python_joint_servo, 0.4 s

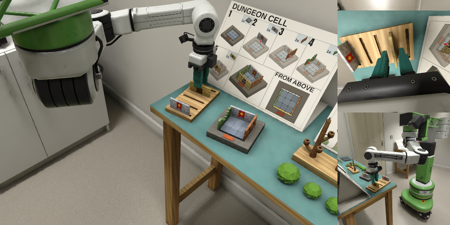R joints -55 79 85 97 -80 -96 39, 800 46 66, 0 0 -100, 98 19 0, 26. Torso joints 346. Camera 140 -515 675, 51 56 -66, 74 -68 -1
arm.servo_j([-0.968, 1.386, 1.485, 1.691, -1.395, -1.678, 0.678])
arm.gripper.move(0.026)
torso.move(0.346)

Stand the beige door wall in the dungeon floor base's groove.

arm.servo_j([-0.972, 1.365, 1.523, 1.684, -1.369, -1.641, 0.684])
